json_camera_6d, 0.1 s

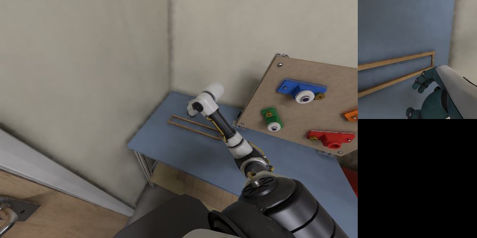R 112 -35 689, 33 10 94, -90 34 28, 38, tips 15 21 125, 24 73 126, 6 73 126, -10 40 66, -22 39 60. Base. Head -30 42. Camera 1383, 4 -69 -72
{"arm": {"position": [0.112, -0.035, 0.689], "rotation": [0.290, 0.935, -0.203, -0.898, 0.339, 0.281], "gripper": 0.038, "thumb": [0.015, 0.021, 0.125], "index": [0.024, 0.073, 0.126], "middle": [0.006, 0.073, 0.126], "ring": [-0.010, 0.040, 0.066], "little": [-0.022, 0.039, 0.060]}, "base": [0.000, 0.000, 0.000], "head": [-0.521, 0.732]}

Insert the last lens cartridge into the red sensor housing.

{"arm": {"position": [0.126, -0.045, 0.700], "rotation": [0.126, 0.961, -0.247, -0.909, 0.212, 0.360], "gripper": 0.037, "thumb": [0.015, 0.021, 0.125], "index": [0.024, 0.073, 0.126], "middle": [0.006, 0.073, 0.126], "ring": [-0.010, 0.040, 0.067], "little": [-0.022, 0.039, 0.060]}, "base": [0.000, 0.000, 0.001], "head": [-0.520, 0.732]}
